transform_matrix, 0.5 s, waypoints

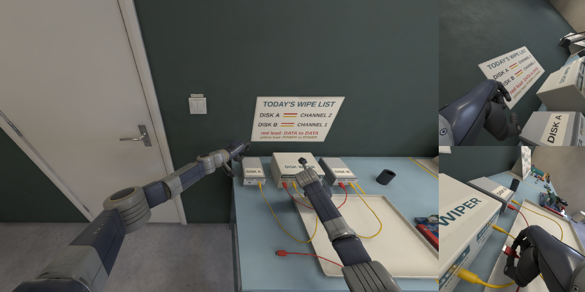R 584 -433 36, 25 -1 -97, -1 -100 0, 5, tips 18 32 106, 18 60 108, 7 45 62, -10 44 56, -22 42 51. L 727 -127 174, 47 -53 -71, -47 53 -71, 15, tips 17 -25 106, 17 -69 107, 6 -43 75, -10 -40 66, -21 -39 60. Base. Head 0 37. Camera 122 -1 685, 79 0 -61, 0 -100 0
right matrix: 0.967 -0.006 0.255 0.584 -0.005 -1.000 -0.005 -0.433 0.255 0.004 -0.967 0.036; gripper: 0.005; thumb: 0.018 0.032 0.106; index: 0.018 0.060 0.108; middle: 0.007 0.045 0.062; ring: -0.010 0.044 0.056; little: -0.022 0.042 0.051
left matrix: -0.746 -0.472 0.470 0.727 -0.666 0.527 -0.528 -0.127 0.001 -0.707 -0.707 0.174; gripper: 0.015; thumb: 0.017 -0.025 0.106; index: 0.017 -0.069 0.107; middle: 0.006 -0.043 0.075; ring: -0.010 -0.040 0.066; little: -0.021 -0.039 0.060
base: 0.000 0.000 0.000
head: 0.002 0.651

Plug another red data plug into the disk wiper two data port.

right matrix: 0.989 0.014 0.146 0.607 0.014 -1.000 0.000 -0.432 0.146 0.002 -0.989 0.036; gripper: 0.000; thumb: 0.018 0.040 0.102; index: 0.020 0.050 0.103; ring: -0.010 0.043 0.056; little: -0.021 0.041 0.052
left matrix: -0.746 -0.472 0.470 0.727 -0.666 0.527 -0.528 -0.127 0.001 -0.707 -0.708 0.175; gripper: 0.016; ring: -0.010 -0.040 0.067
